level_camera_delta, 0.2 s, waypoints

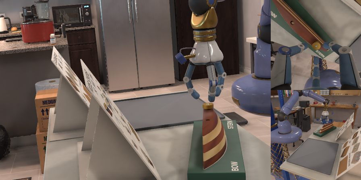R 175 285 1126, 1 100 1, -9 -1 100, 49, tips 0 -33 146, 28 15 146, -27 18 146. Base. Camera 441, -2 22 97, 100 9 0

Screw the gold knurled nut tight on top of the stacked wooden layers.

R513455518500500500520t500490501i509506501m491504501 B500500500
